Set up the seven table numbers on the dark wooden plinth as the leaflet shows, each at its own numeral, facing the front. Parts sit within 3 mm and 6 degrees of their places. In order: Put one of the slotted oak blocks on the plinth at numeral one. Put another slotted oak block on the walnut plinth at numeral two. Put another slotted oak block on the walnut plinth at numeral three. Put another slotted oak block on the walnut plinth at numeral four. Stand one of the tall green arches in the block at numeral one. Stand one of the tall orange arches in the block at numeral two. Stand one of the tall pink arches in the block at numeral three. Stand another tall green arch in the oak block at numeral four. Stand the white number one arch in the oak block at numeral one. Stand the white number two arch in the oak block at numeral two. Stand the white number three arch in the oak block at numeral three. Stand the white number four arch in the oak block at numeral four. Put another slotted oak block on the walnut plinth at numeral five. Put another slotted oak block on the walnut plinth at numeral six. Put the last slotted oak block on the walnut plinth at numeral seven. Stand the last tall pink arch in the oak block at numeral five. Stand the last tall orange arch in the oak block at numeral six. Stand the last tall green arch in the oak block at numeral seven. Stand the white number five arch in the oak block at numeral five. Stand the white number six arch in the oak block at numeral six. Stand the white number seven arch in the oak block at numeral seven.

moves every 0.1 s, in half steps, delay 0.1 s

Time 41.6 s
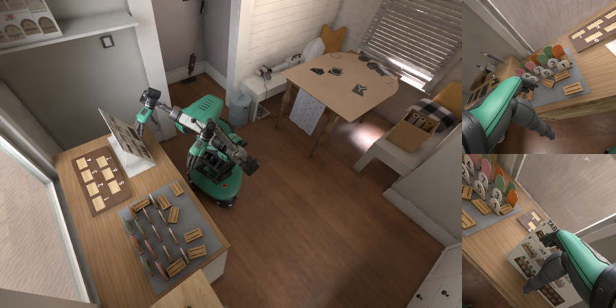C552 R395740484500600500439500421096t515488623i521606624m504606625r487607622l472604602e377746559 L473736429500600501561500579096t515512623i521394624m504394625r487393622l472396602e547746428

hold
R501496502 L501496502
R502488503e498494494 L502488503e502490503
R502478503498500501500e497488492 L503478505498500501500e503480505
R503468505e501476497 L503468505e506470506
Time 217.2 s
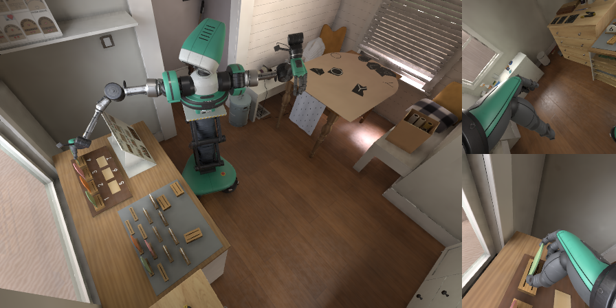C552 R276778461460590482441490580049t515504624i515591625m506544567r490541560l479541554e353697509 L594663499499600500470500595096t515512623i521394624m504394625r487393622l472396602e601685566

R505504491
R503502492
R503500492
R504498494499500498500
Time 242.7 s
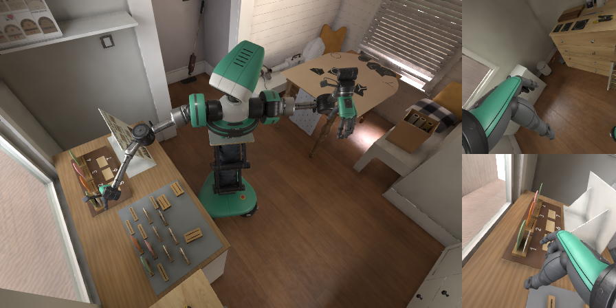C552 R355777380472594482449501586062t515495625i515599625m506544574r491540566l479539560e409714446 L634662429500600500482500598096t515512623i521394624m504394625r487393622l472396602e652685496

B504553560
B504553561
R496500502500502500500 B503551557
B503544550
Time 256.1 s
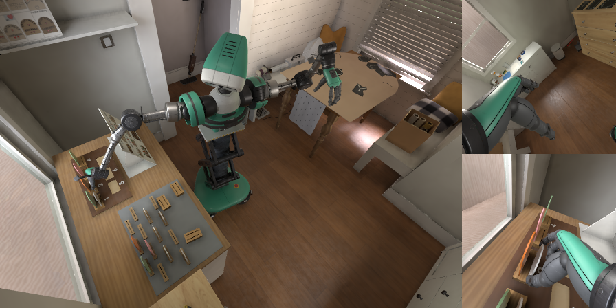C552 R315789416468593480440496580049t515503624i515590625m506544567r490541559l478540554e392694453 L632663481499600500454500589096t515512623i521394624m504394625r487393622l472396602e628685549

R492502502499500488500
R494502502498500492500
hold
hold
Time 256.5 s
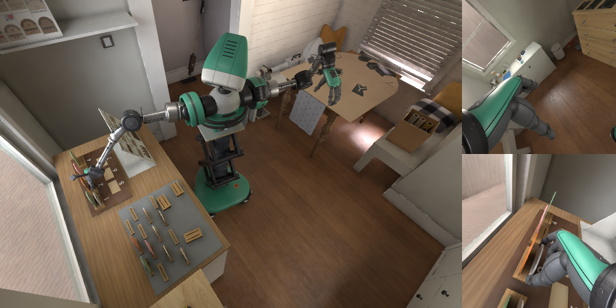C552 R314790416475594479439502580049t515503625i515590625m506544567r490542559l478540554e392695453 L632663481499600500454500589096t515512623i521394624m504394625r487393622l472396602e628685549

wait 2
R500502500
R500504500
R500506500
R501508502
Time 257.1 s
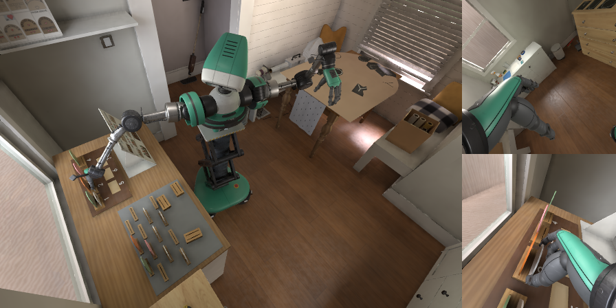C552 R314790416475594479440502580049t515503625i515590625m506544567r490542559l478540554e392695453 L632663481499600500454500589096t515512623i521394624m504394625r487393622l472396602e628685549

hold
R500504500t500505500i500495500
Rt500502500i500498500
Rt500499500i500501500
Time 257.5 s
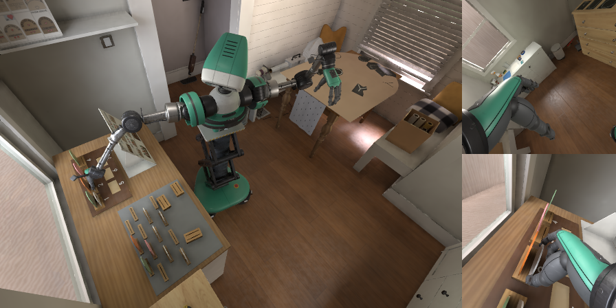C552 R314791416474594479440502580049t515503625i515590625m506544567r490542559l478540554e393696452 L632663481499600500454500589096t515512623i521394624m504394625r487393622l472396602e628685549

Rt500499500i500501500
Rt500498500i500502500
Rt500498500i500503500
Rt500494500i500507500m500500501r500500501l500500501
Ri500507500m500500504r500500503l500500502
Rt500496500m500500506r500500504
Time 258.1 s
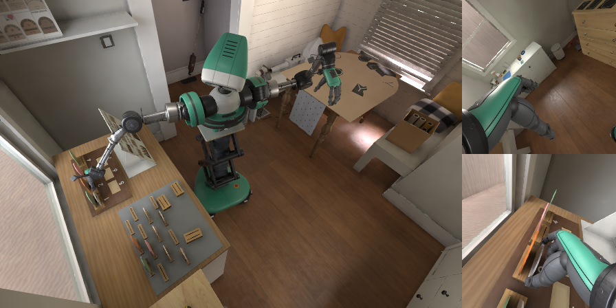C552 R314792416475594479440502580058t515497625i515597625m506544567r490542559l478540554e393696452 L632663481499600500454500589096t515512623i521394624m504394625r487393622l472396602e628685549

hold
Rm500500504r500500502l500500502
Rr500500502
Rr500500502
Rl501500501
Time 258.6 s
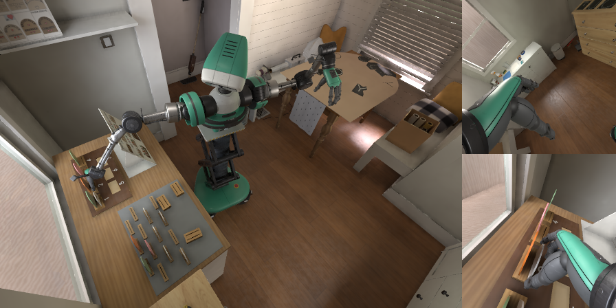C552 R314792416475594479440502580062t515495625i515600625m506543574r490541564l478540557e393696452 L632663481499600500454500589096t515512623i521394624m504394625r487393622l472396602e628685549

Rr500499501l501500501
R500496500r500499501
R500486500l500499501
R500476500r500499501
R500464500
